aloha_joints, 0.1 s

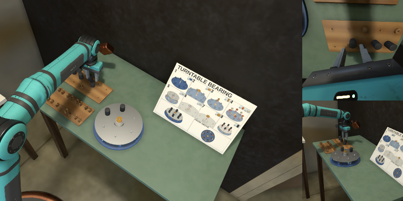R joints -19 18 86 0 76 0, 790 246 879, 0 0 -100, -32 95 0, 41. Camera 246 -393 1847, 53 26 -81, 60 -79 14
[-0.327, 0.306, 1.505, -0.003, 1.324, -0.001, 0.38]

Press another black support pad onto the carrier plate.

[-0.326, 0.306, 1.505, -0.003, 1.324, -0.001, 0.38]
